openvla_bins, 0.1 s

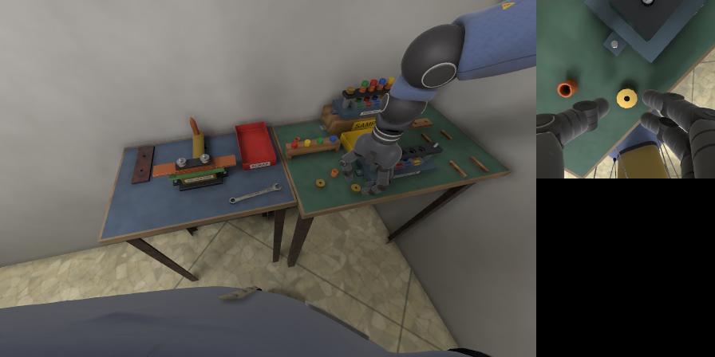R 279 8 620, 2 61 79, 76 51 -41, 39, tips 0 -31 177, 15 30 178, -15 30 178. Base. Camera 555, 0 -60 -80

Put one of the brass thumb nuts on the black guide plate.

128 129 129 128 127 127 65 128 128 128 128 128 128 128 128 128 128 128 128
